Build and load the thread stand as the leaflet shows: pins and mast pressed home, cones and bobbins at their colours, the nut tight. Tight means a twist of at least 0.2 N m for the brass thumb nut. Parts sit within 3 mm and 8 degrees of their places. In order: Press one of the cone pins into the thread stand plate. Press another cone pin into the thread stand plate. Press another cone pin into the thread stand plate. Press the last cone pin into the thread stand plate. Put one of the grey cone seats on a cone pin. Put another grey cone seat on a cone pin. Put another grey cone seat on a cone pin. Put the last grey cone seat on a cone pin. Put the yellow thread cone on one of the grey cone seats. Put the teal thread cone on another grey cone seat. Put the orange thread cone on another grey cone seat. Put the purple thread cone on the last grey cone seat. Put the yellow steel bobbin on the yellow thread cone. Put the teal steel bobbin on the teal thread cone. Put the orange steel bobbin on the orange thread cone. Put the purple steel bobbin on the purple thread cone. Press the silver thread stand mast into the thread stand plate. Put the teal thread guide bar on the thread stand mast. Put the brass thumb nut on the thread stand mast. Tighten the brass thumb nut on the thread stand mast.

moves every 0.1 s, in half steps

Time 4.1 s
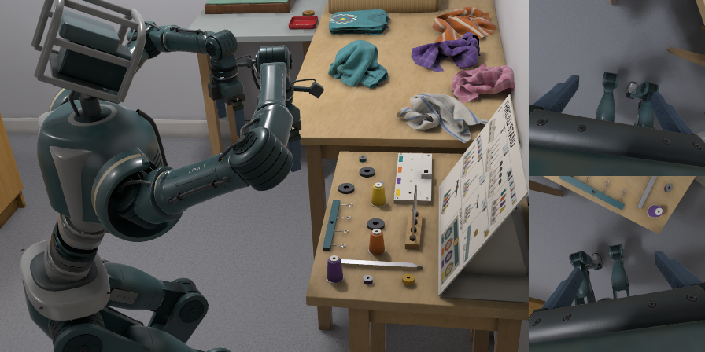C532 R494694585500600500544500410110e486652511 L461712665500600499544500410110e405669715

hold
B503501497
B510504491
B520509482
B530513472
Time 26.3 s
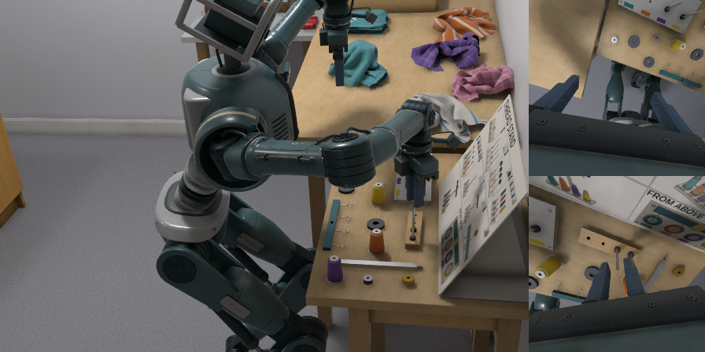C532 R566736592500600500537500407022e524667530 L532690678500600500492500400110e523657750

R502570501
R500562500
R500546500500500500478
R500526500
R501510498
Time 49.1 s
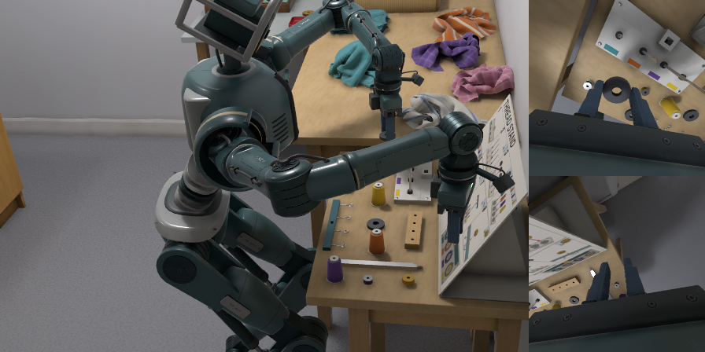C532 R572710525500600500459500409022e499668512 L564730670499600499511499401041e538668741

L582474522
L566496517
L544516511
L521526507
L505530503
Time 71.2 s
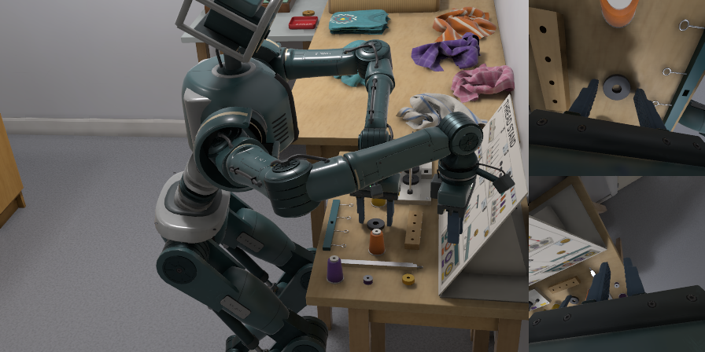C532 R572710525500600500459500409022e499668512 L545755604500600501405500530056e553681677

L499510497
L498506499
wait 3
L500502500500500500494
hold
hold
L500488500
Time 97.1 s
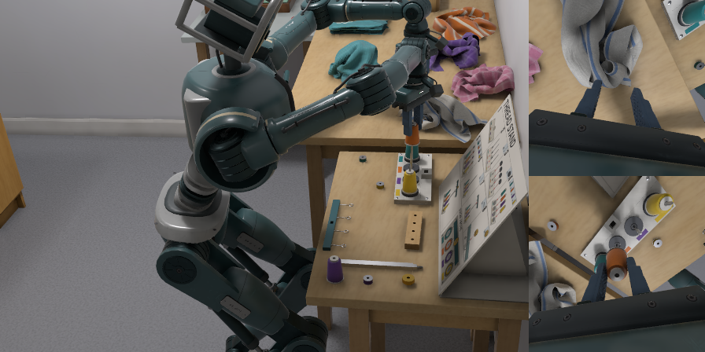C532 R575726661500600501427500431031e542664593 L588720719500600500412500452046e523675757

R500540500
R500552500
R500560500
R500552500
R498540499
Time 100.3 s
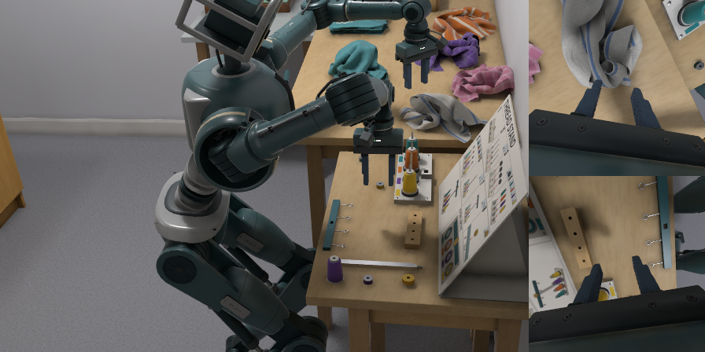C532 R546732609497599486403500525047e529647552 L588720719500600500412500452046e523674757

R443514406491554504500e455492430
R442512405493554505500e448498429
R442510407493554505500e443508422
R442512407493554505500e441536409
R442512407493554508500e437568397
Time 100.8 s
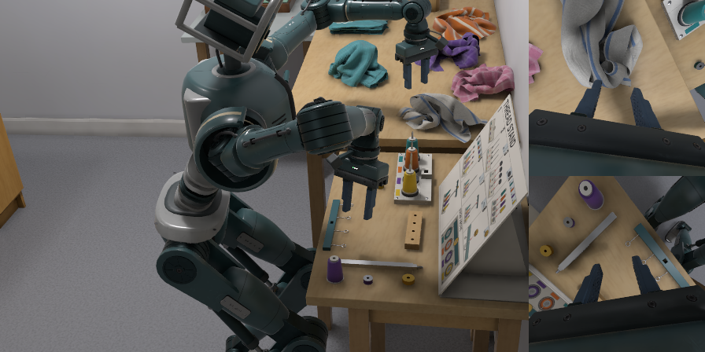C532 R531735584485598484427500569047e514650531 L588720719500600500412500452046e523675757

R444512408493554508500e424590392
R446512409493552508500e409594405
R450512418494548506500e401586423
R457514430496542507500e409576446
R470516451497530505500
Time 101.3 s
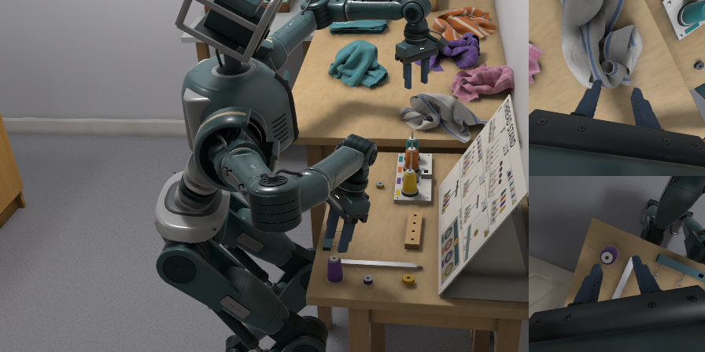C532 R519738563474596490461499592047e491673508 L588720719500600500412500452046e523674757

R483516469498518503500
hold
R499502495
R501500498
hold
R500504500
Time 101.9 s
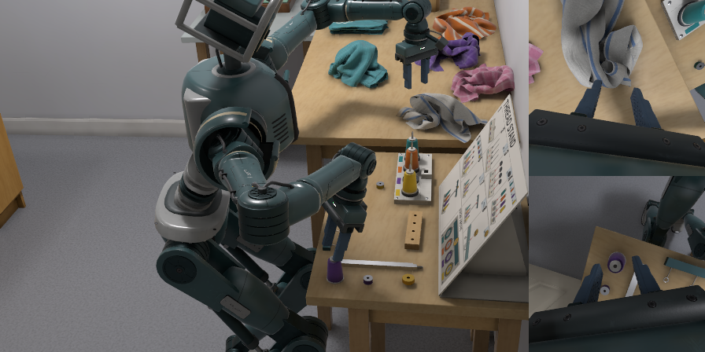C532 R516740559472596491468500595047e485677506 L588720719500600500412500452046e523674757

R502518497
R501534494
R501540494e503520499
R499536497500500500479e504520500
R500522500 Le501494498
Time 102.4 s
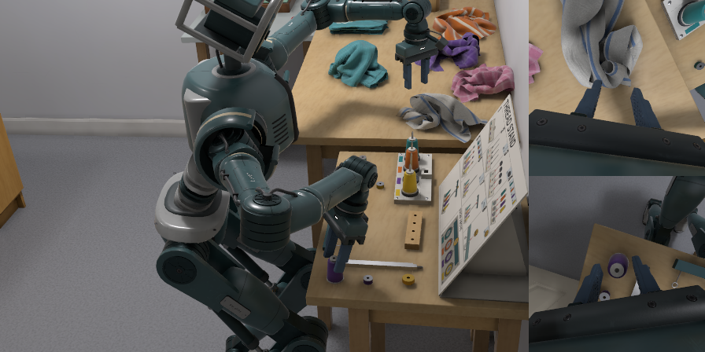C532 R517748558472595491468500595042e486680505 L588720719500600500412500452046e523675757

R500508500
R500502500
R500502500500500500492
hold
hold
R501488503
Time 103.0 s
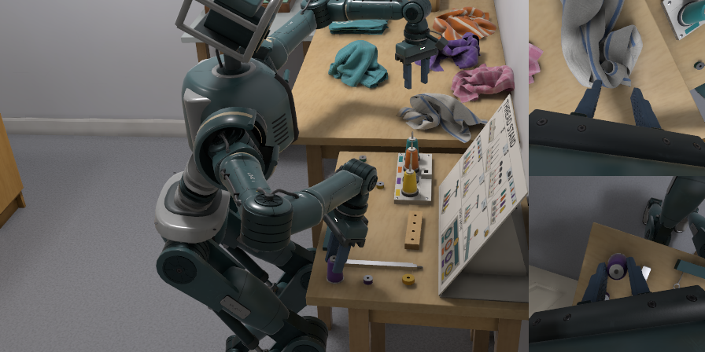C532 R517749558472596491468500595030e486680505 L588720719500600500412500452046e523674757

R504472509500504500500
R516460528500512500500
R531458547500520500500
R542460568499526502500
R549466579499532502500
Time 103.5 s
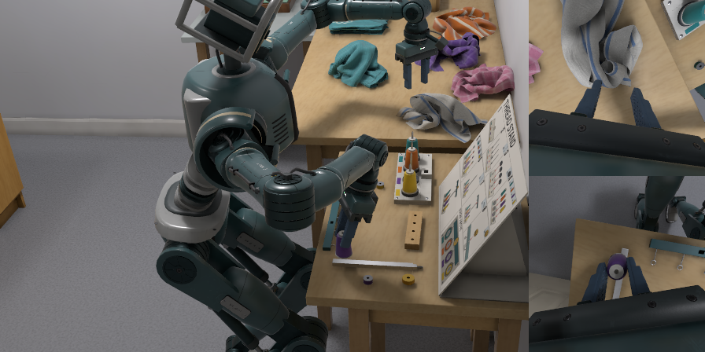C532 R524739570471595495484500599030e497673510 L588720719500600500412500452046e523674757

R553472585500534500500
R553474585501534498500
R554474586501534498500e569468556
R554476586500536500500e565468560
R554476586500536500500e560472564
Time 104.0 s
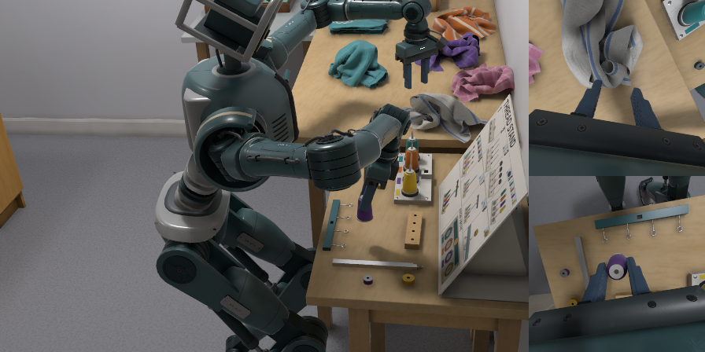C532 R538732594470595504516501599030e517664525 L588720719500600500412500452046e523674757

R554476586501534498500
R556476587501534498500
R556476587500534500500
R556476587500534500500
R554476586501534498500
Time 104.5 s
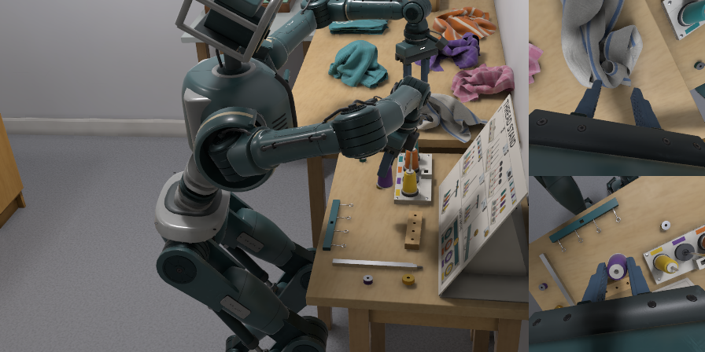C532 R553725618473595513546501589030e531660543 L588720719500600500412500452046e523674757

R554478586501536498500
R554478586501536498500
R555480585501534498500
R552482578501530498500
R547492571500528500500
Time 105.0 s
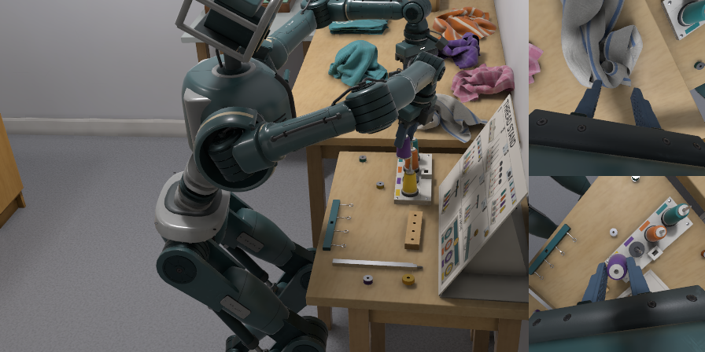C532 R566721638478595520569500572030e538658563 L588720719500600500412500452046e523674757

R540500562500526500500
R529512542499516497500
R515518522499508497500
R505514507
hold
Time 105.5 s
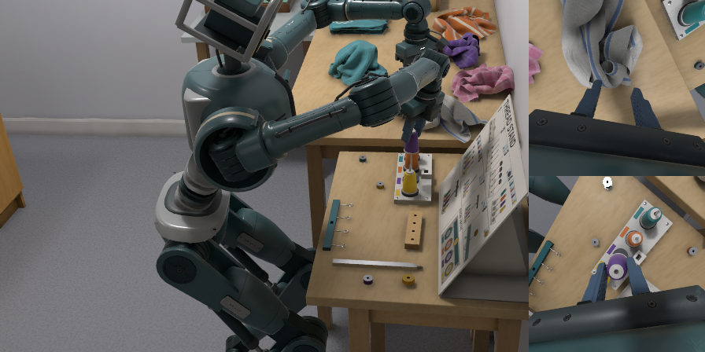C532 R572723648482596523578500562030e541660573 L588720719500600500412500452046e523674757

hold
hold
R500502500503500499500
R499506502
R499514502503500499500e501502498
R499522502e502504501
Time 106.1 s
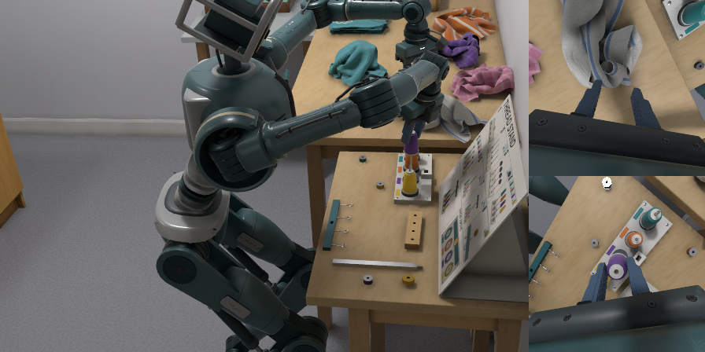C532 R572725648482595524578499562030e541660572 L588720719500600500412500452046e523674757

R500532500e504512500
R500542500e506518501
R500552500
R500556500
R500552500
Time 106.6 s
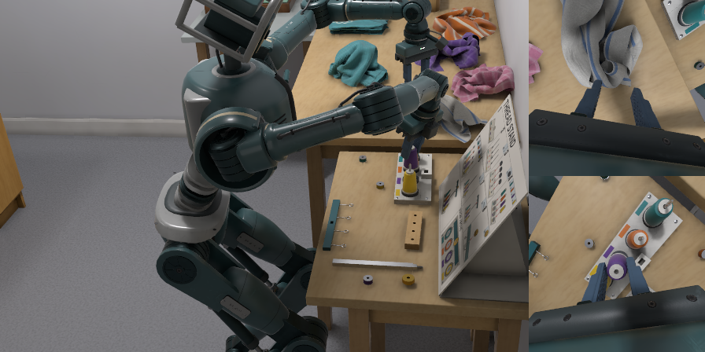C532 R572735648482595524578499562030e543665572 L588720719500600500412500452046e523674757

R500540500
R500528500
R500522500
R500512500
hold
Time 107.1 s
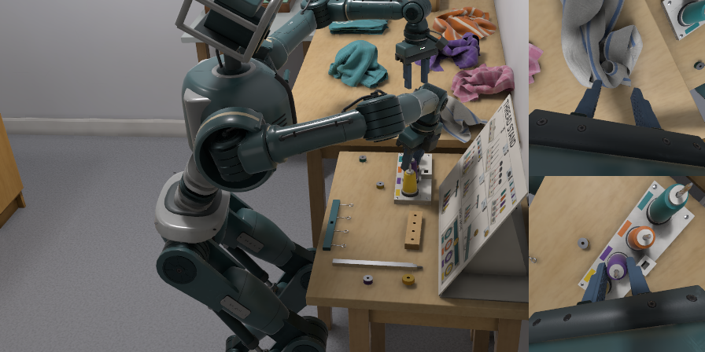C532 R572744648482595524578499562030e544669573 L588720719500600500412500452046e523674757

hold
R500502500500500500516
hold
hold
hold
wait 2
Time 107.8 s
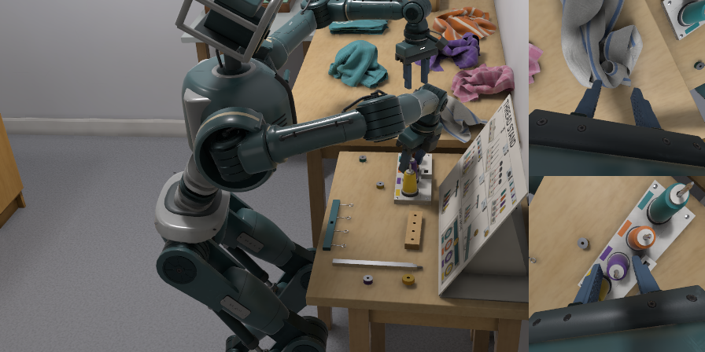C532 R572744648482595524578499562046e544669573 L588720719500600500412500452046e523674757

hold
hold
R500484500
R498464499
R491442500497502498500
R481428501491502495500
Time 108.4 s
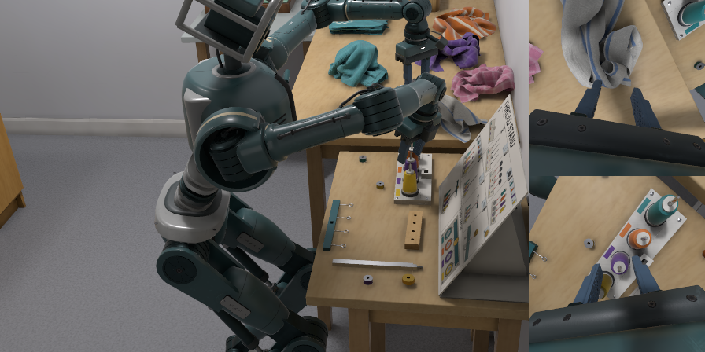C532 R571735648484596523579499562046e543665572 L588720719500600500412500452046e523674757

R458436501484502488500
R438460499477504484500
R434504499475506483500
R441540499477506484488
R457566499483502490500
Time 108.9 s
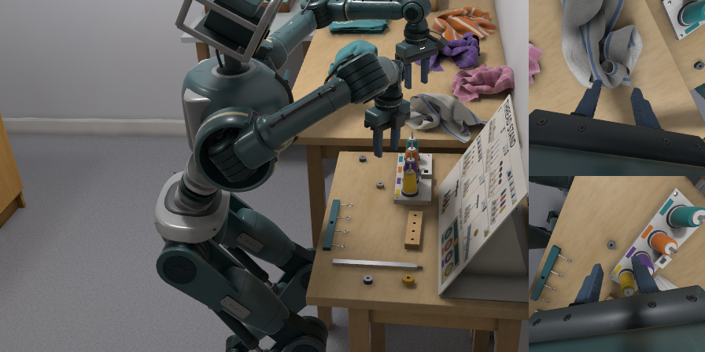C532 R557732648497600505581499559044e536649578 L588720719500600500412500452046e523674757

R475574500490500494500
R489574499
R494568499498502499500
R498554499
R499538502
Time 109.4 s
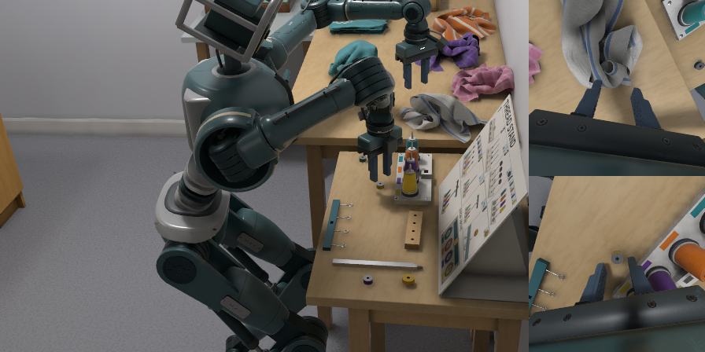C532 R553751648500600500581500558034e539654585 L588720719500600500412500452046e523674757

R502518501
hold
hold
hold
R500510500
R499518502
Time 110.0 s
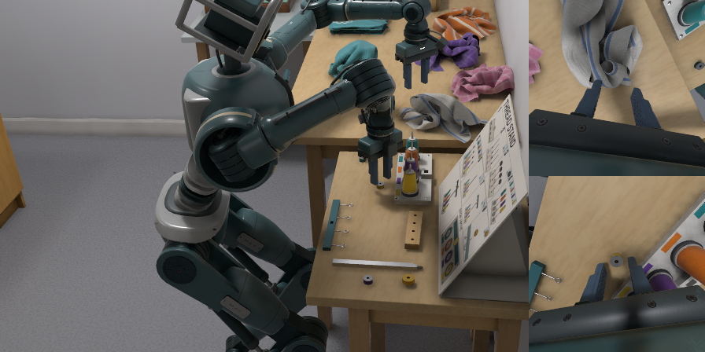C532 R553752648500600500581500558034e539656586 L588720719500600500412500452046e523674757

R499522502
R499518502500498500482
R499512502
R500506500
hold
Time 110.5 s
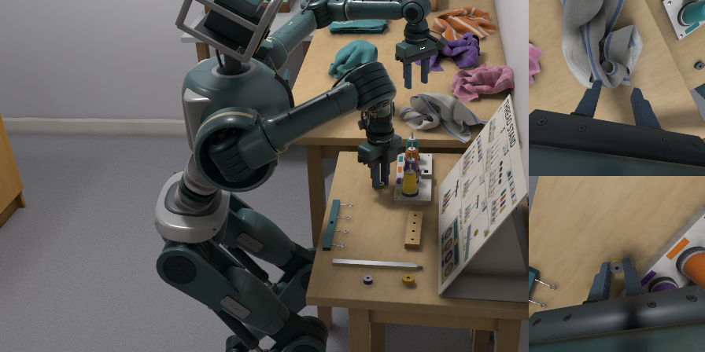C532 R553757649500600500581500559020e540658587 L588720719500600500412500452046e523674757

R500502500500500500493
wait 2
R500488500
R501470498
R504448498
R506432494
R516420484
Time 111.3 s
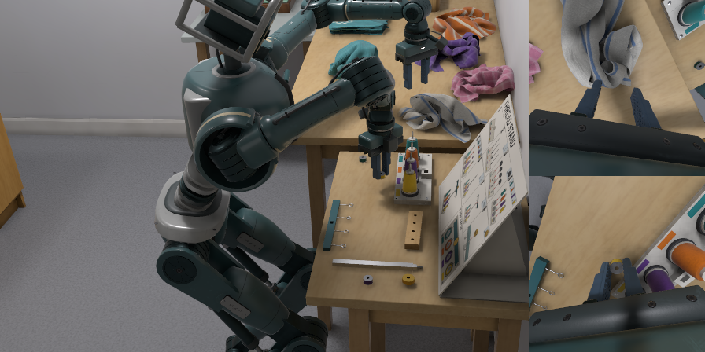C532 R553749648500600500581500559020e538653584 L588720719500600500412500452046e523674757

R528416475
R541424464
R551440455
R555458453
R548478456
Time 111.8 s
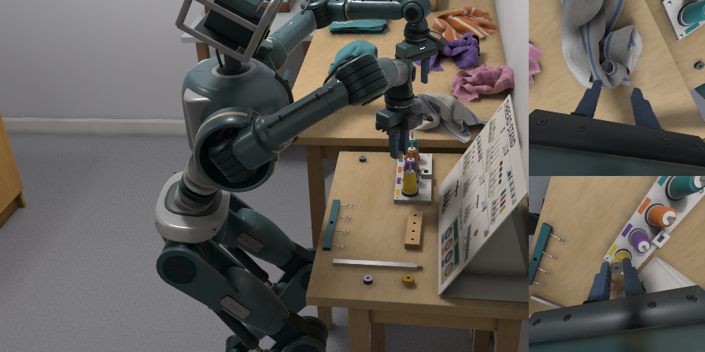C532 R563730639500600500581500559020e535648573 L588720719500600500412500452046e523674757

R530500471
R515514486
R506514497
hold
hold
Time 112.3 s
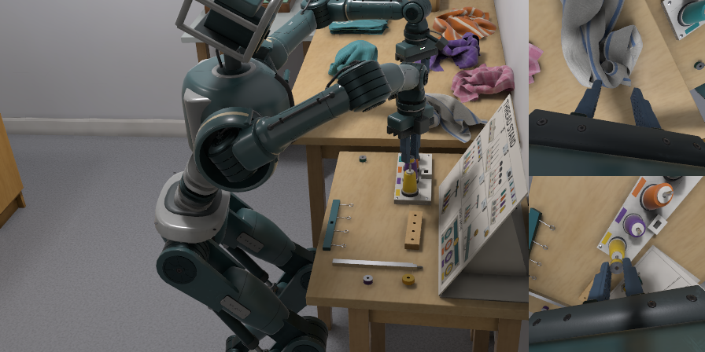C532 R569730634500600500581500559020e536650571 L588720719500600500412500452046e523674757

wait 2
R500504500
R501510498501500498500
R501516498
R500518500
R500520500
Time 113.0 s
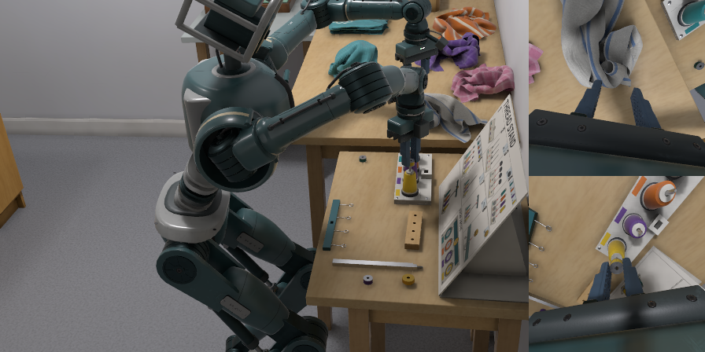C532 R570733634500600501581499559020e536651571 L588720719500600500412500452046e523674757

R500520500
R500518500
R500516500
hold
hold
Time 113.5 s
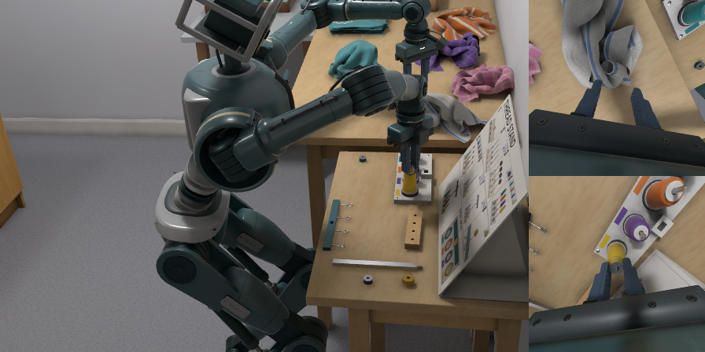C532 R570737634501600500581499559020e537653571 L588720719500600500412500452046e523674757

R500502500
hold
R500502500500500500515
hold
hold
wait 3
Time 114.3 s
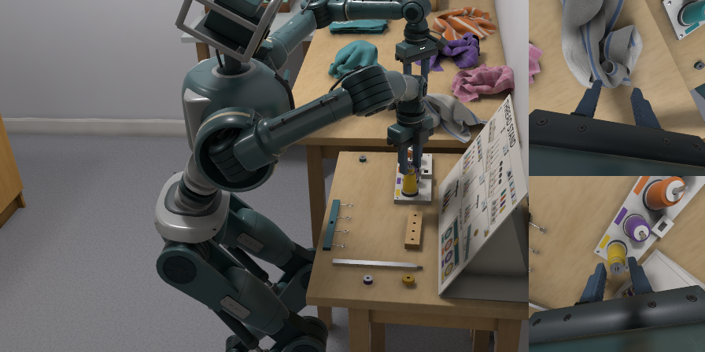C532 R570737634501600500581499559035e538653571 L588720719500600500412500452046e523674757

R500488500 L490502490500500500488
R499474497 L475506479
R497456489 L455512463500502500500
R491446479 L441520450
R487444458e472464461 L431528440499502502500
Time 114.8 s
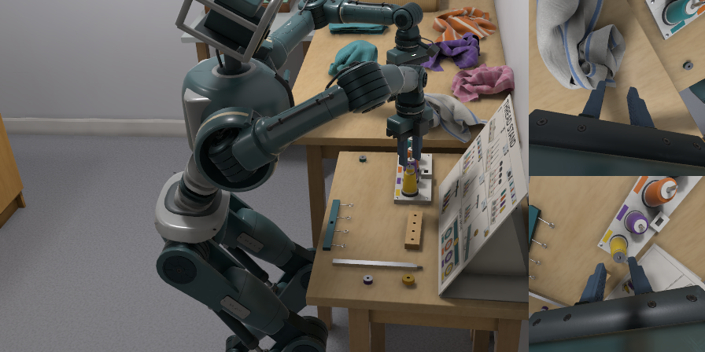C532 R569729632501600501581499559035e535649568 L579722712500600500412501453034e520675759

R483452442 L425532434499502502500
R480464438499500502500 L421532432
R483476444 L421532432497502501500
R489486459 L426536437497504501500
R492492474 L430540441e517502487
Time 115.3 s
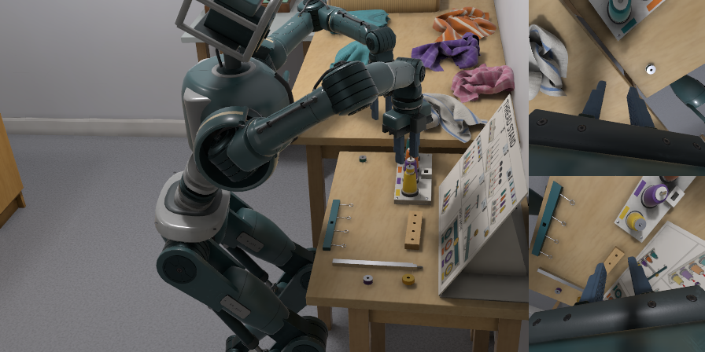C532 R565720617500600500581500559035e527643555 L559731694500600500411500455034e520677759

R495496488 L438548446e522502485
L446554453499502502500e526508483
L460560466e524514486
R500502500 L473562478e520516486
L486550488e513518494
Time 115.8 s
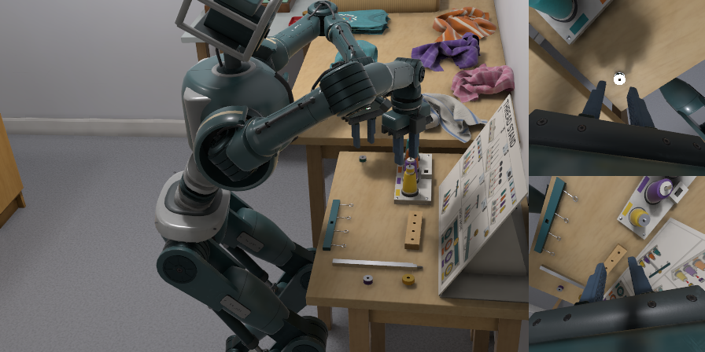C532 R564720616500600500581500559035e526643553 L547746683500600500410500455034e527679755

L493534496
L498516499
hold
hold
L500500500
L500502500
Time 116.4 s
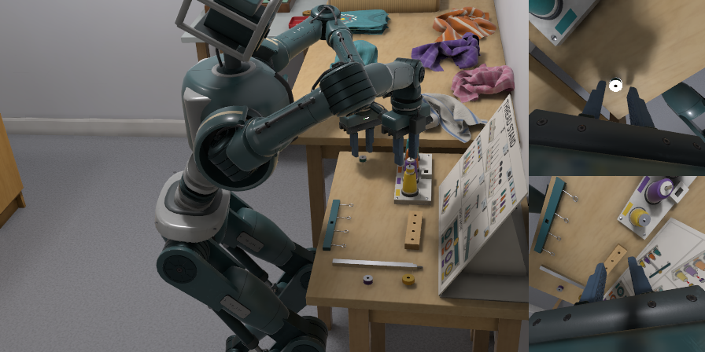C532 R564720616500600500581500559035e527643553 L546751683500600500410500456034e528682754

L500510500
L502520501
L503522502
L502520501500502500482
L500514500
